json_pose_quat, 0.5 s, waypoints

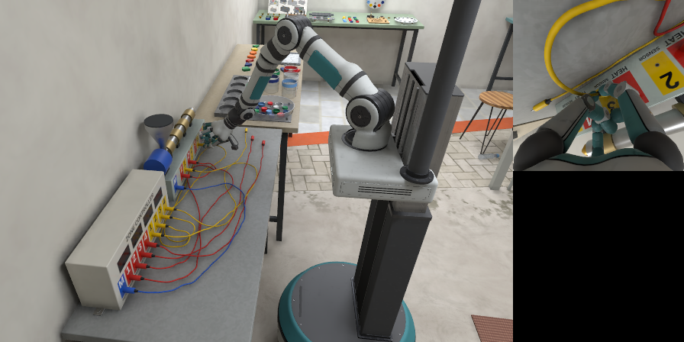R 667 -309 43, 70 -1 -72, 72 -1 70, 38, tips 0 28 100, 9 2 145, 15 20 106, -17 21 107, -9 2 145. Base. Camera 290 1096 872, 9 -82 -56, -99 -11 0
{"arm": {"position": [0.667, -0.309, 0.043], "rotation": [0.267, 0.659, 0.652, 0.264], "gripper": 0.038, "thumb": [0.000, 0.028, 0.100], "index": [0.009, 0.002, 0.145], "middle": [0.015, 0.020, 0.106], "ring": [-0.017, 0.021, 0.107], "little": [-0.009, 0.002, 0.145]}, "base": [0.000, 0.000, 0.000]}

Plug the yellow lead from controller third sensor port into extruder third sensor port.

{"arm": {"position": [0.662, -0.308, 0.047], "rotation": [0.273, 0.655, 0.651, 0.269], "index": [-0.004, -0.009, 0.143], "ring": [-0.016, 0.022, 0.108], "little": [0.006, -0.009, 0.141]}, "base": [0.001, 0.000, 0.001]}
